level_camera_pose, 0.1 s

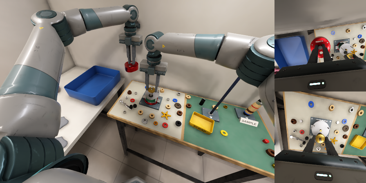R 85 403 463, 4 100 -1, 93 -4 -37, 42. L -37 327 646, 0 100 0, 93 0 -37, 19. Base. Camera 1319, 0 68 74, 100 0 0
R521601366504600499593496463042 L491582411500600500593500463019 B500500500

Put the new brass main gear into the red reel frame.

R521606365500600500593500463032 L491582411500600500593500463000
